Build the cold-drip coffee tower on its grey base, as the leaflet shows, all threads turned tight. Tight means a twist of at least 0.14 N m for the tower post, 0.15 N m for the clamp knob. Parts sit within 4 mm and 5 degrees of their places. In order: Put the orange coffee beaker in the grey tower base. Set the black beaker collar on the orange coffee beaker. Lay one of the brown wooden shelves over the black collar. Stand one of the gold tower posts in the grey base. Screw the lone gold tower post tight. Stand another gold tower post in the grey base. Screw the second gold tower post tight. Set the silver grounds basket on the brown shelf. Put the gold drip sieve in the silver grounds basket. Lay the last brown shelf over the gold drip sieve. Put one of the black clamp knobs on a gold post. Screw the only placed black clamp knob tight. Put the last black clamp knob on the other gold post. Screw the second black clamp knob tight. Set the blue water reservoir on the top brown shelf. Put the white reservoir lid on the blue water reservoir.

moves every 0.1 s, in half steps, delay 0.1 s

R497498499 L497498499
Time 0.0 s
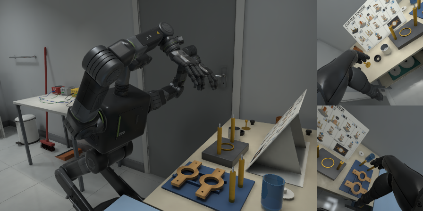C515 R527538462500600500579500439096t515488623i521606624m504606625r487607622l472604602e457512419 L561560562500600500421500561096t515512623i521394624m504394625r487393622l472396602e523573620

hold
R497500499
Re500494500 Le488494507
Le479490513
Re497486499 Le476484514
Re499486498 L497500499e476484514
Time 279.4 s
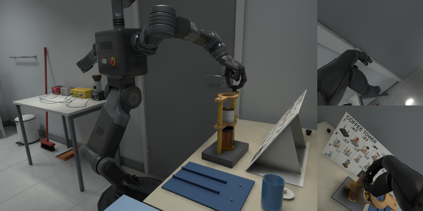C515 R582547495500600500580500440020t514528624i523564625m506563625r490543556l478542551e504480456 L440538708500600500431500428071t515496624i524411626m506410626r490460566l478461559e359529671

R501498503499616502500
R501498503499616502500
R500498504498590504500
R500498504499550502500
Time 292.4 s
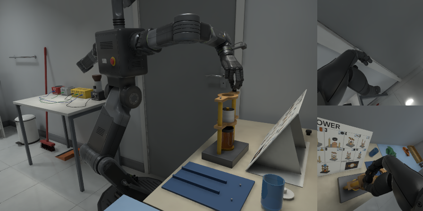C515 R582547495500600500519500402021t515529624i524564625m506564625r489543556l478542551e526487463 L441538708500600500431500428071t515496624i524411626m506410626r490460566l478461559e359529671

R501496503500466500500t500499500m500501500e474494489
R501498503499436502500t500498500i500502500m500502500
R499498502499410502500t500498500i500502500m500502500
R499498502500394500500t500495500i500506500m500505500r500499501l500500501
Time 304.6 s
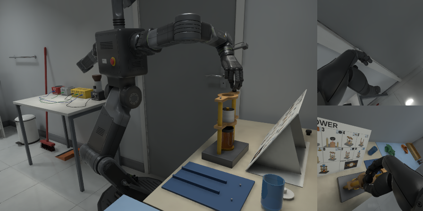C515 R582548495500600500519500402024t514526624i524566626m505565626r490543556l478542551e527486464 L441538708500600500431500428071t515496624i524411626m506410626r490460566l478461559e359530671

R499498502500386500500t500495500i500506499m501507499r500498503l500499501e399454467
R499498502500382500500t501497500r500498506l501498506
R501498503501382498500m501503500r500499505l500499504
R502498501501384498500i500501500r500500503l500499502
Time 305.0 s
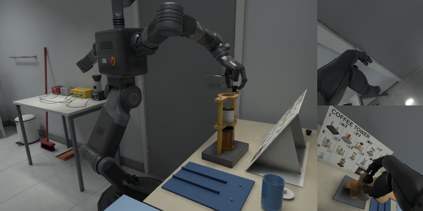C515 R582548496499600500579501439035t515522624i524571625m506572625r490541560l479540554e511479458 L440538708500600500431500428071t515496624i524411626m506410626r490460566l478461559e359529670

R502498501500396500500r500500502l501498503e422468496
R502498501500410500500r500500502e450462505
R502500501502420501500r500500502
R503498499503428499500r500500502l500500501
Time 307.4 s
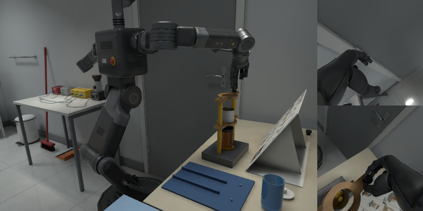C515 R582547495500600500525500597023t515527625i524564626m507565626r490541566l479539559e505492455 L440538708500600500431500428071t515496624i524411626m506410626r490460566l478461559e359529670

R502500501500524500500t500506499i499498499m500497499
R500500500500546500500t501514497i499497498m499496498r500500498l500500498
R500500500500576500500t502519495i499494497m499493496r500500497e440472493
R500498500500596500500t502513497i499495498m500494497l501500497
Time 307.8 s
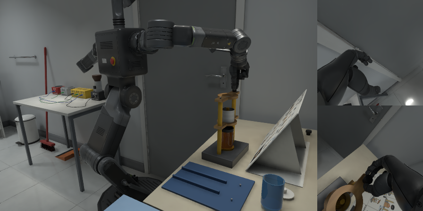C515 R582548495500600500543500590021t515528624i524563625m506563626r490541565l479539558e502491454 L441538708500600500431500428071t515496624i524411626m506410626r490460566l478461559e359529670

R501498503500594500500i499494498r500500497
R501498503500582500500t502513497i498492498m500492497r500500497l501501498
R501498503498572499500t502515496i498491498m499491497l500500498e492414520
R501498503500568500500r500500497l500500498e500424522
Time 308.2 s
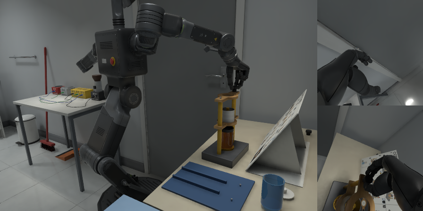C515 R582548495500600500586501551020t515528624i524563625m507564625r490541561l479540555e494479454 L440538708500600500431500428071t515496624i524411626m506410626r490460566l478461559e359529671

R501498503500566500500l500500498e505452515
R501500503500566500500r500501497l500501498
R501500503500570500500e512508498
R501500503500582500500
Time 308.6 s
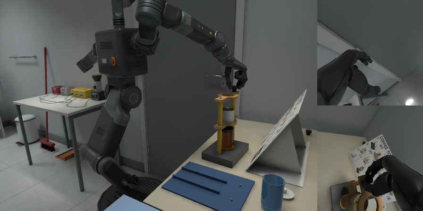C515 R582548495499600500599501511020t514529624i524563626m506564626r491541558l479540553e495469457 L441538708500600500431500428071t515496624i524411626m506410626r490460566l478461559e359529671

R501498503501592498500i499491497r499501499l500501499
R501498503500602500500
R501498503500610500500e588540508
R501498503499614502500r500501499l500501499
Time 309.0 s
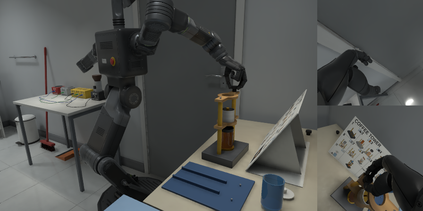C515 R582548495500600501588500452020t514529624i524563626m506564626r490542557l478541552e502473457 L440538708500600500431500428071t515496624i524411626m506410626r490460566l478461559e359529671

R501498503497616501500
R501498503499616502500
R501498503499608502500
R500498504499572502500
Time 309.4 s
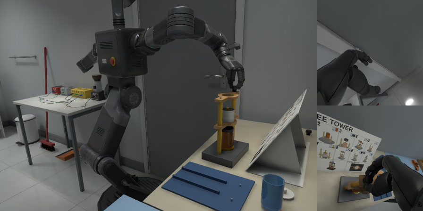C515 R582548495501600501532500405020t514528624i524563625m506563626r490543556l478542551e520481461 L441538708500600500431500428071t515496624i524411626m506410626r490460566l478461559e359529671

hold
R498498504499508502500
hold
hold
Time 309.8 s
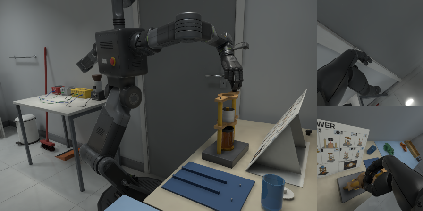C515 R582548495501600500510500401020t514528624i524563625m506563626r490543556l478542551e527485464 L441538708500600500431500428071t515496624i524411626m506410626r490460566l478461559e359530670

hold
R501498503499498502500t502508498i499496499m500496498
R501498503500494500500t500499500i500499500m500499500
R501498503500482500500i500501500m500501500
R501498503500464500500t500499500i500501500m500502500
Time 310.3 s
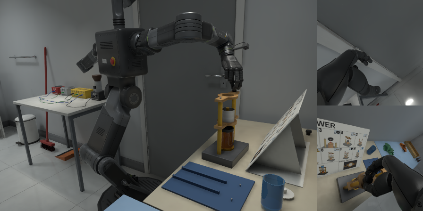C515 R582548495500600500512500401021t515528624i524564626m506564626r490543556l478542551e528485464 L441538708500600500431500428071t515496624i524411626m506410626r490460566l478461559e359529671

R501500503500432500500t500498500i500502500m500502500e446476478
R501500503500402500500t500497500i500502500m500503500
R499498502500382500500t500494500i500507500m500506500r500500503l501498502
R499496502500378500500t500496500r500499504l500499502
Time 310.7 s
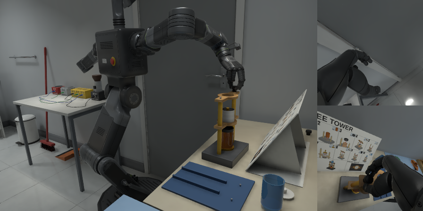C515 R582548495500600500549500413026t515525624i524566626m506567626r490543556l478542551e519481460 L441538708500600500431500428071t515496624i524411626m506410626r490460566l478461559e359529670

R499498502500380500500t500498500i499504500r500498507l500499504
R501498503500386500500l500499503e412464494
R502498501500404500500m501500499r500501503l501498504
R503498499501422498500r500500502e464460509
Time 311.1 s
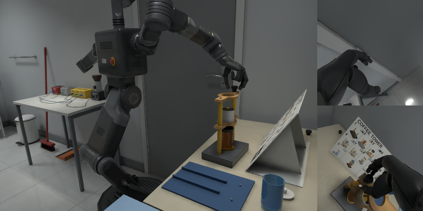C515 R581548496499600499596501473036t514522624i524572626m506572626r490541563l478540555e500472457 L440538708500600500431500428071t515496624i524411626m506410626r490460566l478461559e359529671

R503498499503436499500r500500502l501499503
R503498499503440499500
R503498499500442500500r500499501e489510495
R503498499498440499500r500499501l500500501e481560477
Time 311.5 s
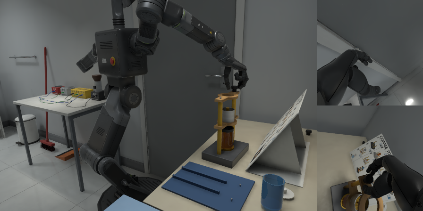C515 R581548496499600500598501519036t514521624i523572626m507572625r490541565l479539559e496465459 L441538708500600500431500428071t515496624i524411626m506410626r490460566l478461559e359529671

R502500501500438500500
R501498503502438501500
R501500503500428500500
R502500505500412500500
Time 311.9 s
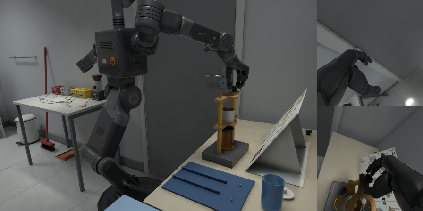C515 R582548495500600500583500555035t514522624i523572626m507572625r490540566l479539559e494477455 L440538708501600500431500428071t515496624i524411626m506410626r490460566l478461559e359529671

R503498503500412500500
R503496503500442500500
R501498503500476500500
hold
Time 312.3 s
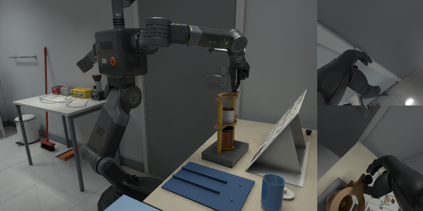C515 R582547495500600500546500589035t514522624i523572626m507572625r490540566l479539559e500489454 L441538708500600500431500428071t515496624i524411626m506410626r490460566l478461559e359529671

hold
hold
hold
Rt501505500i500494499m500496500
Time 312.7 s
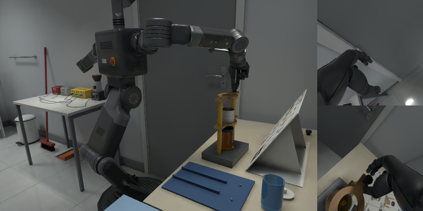C515 R582547495500600500544500590035t514522624i523572626m507572625r490540566l479539559e501489454 L440538708500600500431500428071t515496624i524411626m506410626r490460566l478461559e359529671

R502500501i500493499
Rt500505500i500494500m500495500
Rt500505500i500496500m500495500
R501498503500502500500t500499500i500496500m500495500
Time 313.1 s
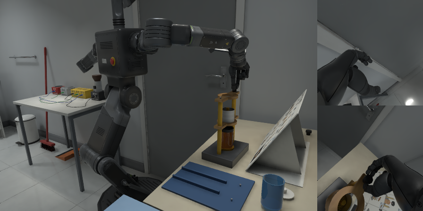C515 R582548495500600500544500590025t515526625i524565625m507567625r490540566l479539559e501489454 L441538708500600500431500428071t515496624i524411626m506410626r490460566l478461559e359529671

R501498503500506500500t500499500i500499500m500495500
R501498503500524500500t500506499i500498500m499499500
R500500500500546500500t501513497i499496499m499498499r500500498l500501498
R500500500498566499500t501514496i499495498m500497498r500500497l501500497
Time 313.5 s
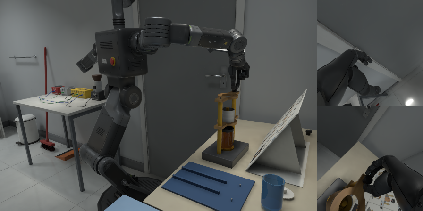C515 R582548495500600500553500585022t514526625i524563626m506564626r490540566l479539559e500489454 L441538708500600500431500428071t515496624i524411626m506410626r490460566l478461559e359529671

R501498503498578499500t502512497r500500497l501500497
R501498503498580499500t502512497i499492498m500494498r500500497l501501497
R503498503500572500500r500500497l501500497e496408524
R501498503502564501500t502514497i499491498m499493498r500500497l500500498
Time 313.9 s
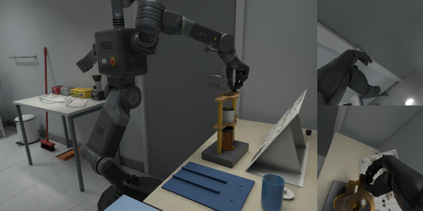C515 R582548495500600499587501550021t514529624i524564625m506565625r490540562l479540555e494476455 L440538708500600500431500428071t515496624i524411626m506410626r490460566l478461559e359529671

R501498503502560501500r500500497l500500498e508452518
R501498503500564500500t503515496r500501497l500501498
R501500503500568500500t504516495i498491497m500492496e507516494
R501498503501574498500r500501498l500501499
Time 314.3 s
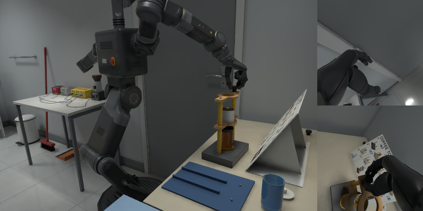C515 R582548495499600499599501511020t514529624i524563626m506564625r491540558l479540552e496465459 L441538708500600500431500428071t515496624i524411626m506410626r490460566l478461559e359529671

R501498503501584498500m500492497l500501499
R503498503500600500500r499501499
R503498503500610500500
R503498503500614500500
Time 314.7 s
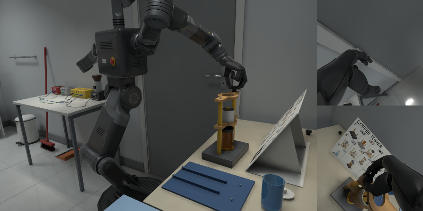C515 R582548495500600501590500456020t514529624i524564625m506564625r490541557l479541551e501471458 L440538708500600500431500428071t515496624i524411626m506410626r490460566l478461559e359529671

R503498503497614501500r500501499l500501499
R501498503499614502500
R501498503499614502500
R501498503499614502500
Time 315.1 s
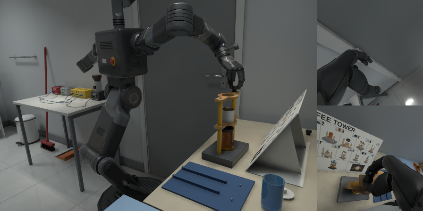C515 R582548495501600501537500407020t514529624i524563625m506564625r490542556l478542551e520479461 L441538708500600500431500428071t515496624i524411626m506410626r490460566l478461559e359529671

R501498503498586504500
R501498503499548502500
hold
hold
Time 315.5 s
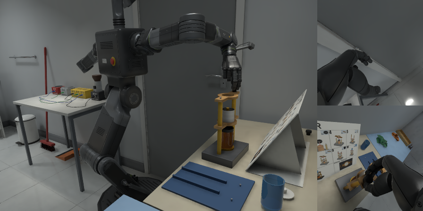C515 R582548495501600500489500401020t514529624i524563625m506564625r490542556l478542550e531486466 L441538708500600500431500428071t515496624i524411626m506410626r490460566l478461559e359529671

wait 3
R501496503
hold
hold
R501496503500498500500t503511497i499493498m500495498r500501500
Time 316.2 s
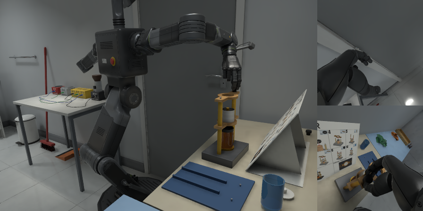C515 R582548495500600500489500401020t514529624i524563625m506564625r490542556l478542550e531487466 L441538708500600500431500428071t515496624i524411626m506410626r490460566l478461559e359529670

R501496503500494500500t501503499i500498499m500498499r500501500
R501498503500482500500t500499500i500501500m500501500r500499500e490500494
R501498503499466502500t500499500i500501500m500501500r500499500
R501498503500436500500t500498500i500502500m500502500
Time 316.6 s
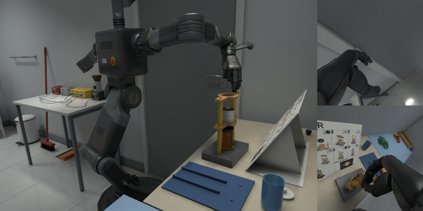C515 R582548495500600500496500400023t515527624i524565625m506565625r490542556l478542550e531486466 L441538708500600500431500428071t515496624i524411626m506410626r490460566l478461559e359529670

R501498503500410500500t500498500i500502500m500502500
R499498502500392500500t500495500i500506500m500506500r500500502l500499501
R499498502500390500500r500499504l501497503
R499498502500388500500m500503500r500497504l500499504
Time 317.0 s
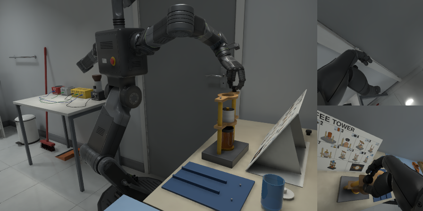C515 R582548495500600500552500414031t515524624i524569626m506570625r490542557l478541551e520480461 L440538708500600500431500428071t515496624i524411626m506410626r490460566l478461559e359529670

R501498503500388500500r500499506l500499503e398458484
R501498503500390500500l500499505
R502500501500392500500r500501503
R500498500501410498500r500500502l501500504
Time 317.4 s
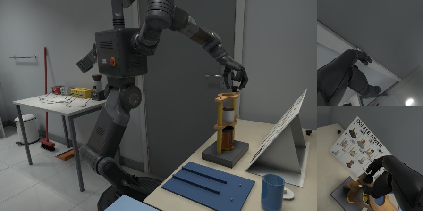C515 R581548496499600499596501471035t515522624i524572626m506572626r490540564l478539557e502471458 L440538708500600500431500428071t515496624i524411626m506410626r490460566l478461559e359529671

R502498501503430499500r500500502
R502498501502442501500
R504498500500446500500
R505498498501446498500e488522488
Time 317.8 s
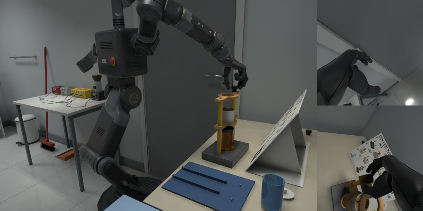C515 R581548496499600500598501518035t515522624i524572626m506572626r490540566l479539560e496464460 L440538708500600500431500428071t515496624i524411626m506410626r490460566l478461559e359529671

R503498499501444498500e478572469
R502500501500442500500
R499500502499436502500
R501500503499422502500
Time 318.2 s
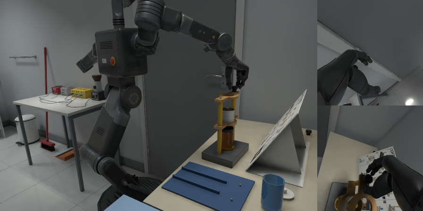C515 R582548495500600500586500552035t515522624i524572626m506572626r490540566l479539560e494472456 L440538708500600500431500428071t515496624i524411626m506410626r490460566l478461559e359529670

R502498505500410500500
R502498505501430498500
R501498503500466500500
hold
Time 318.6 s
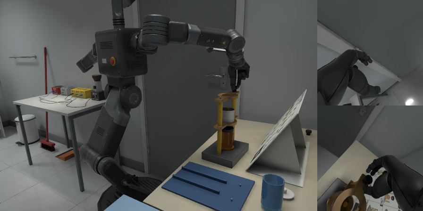C515 R582548496500600500552500585035t515522624i524572626m506572626r490540566l479539560e498487454 L441538708500600500431500428071t515496624i524411626m506410626r490460566l478461559e359529671

hold
R501498503500500500500
hold
hold
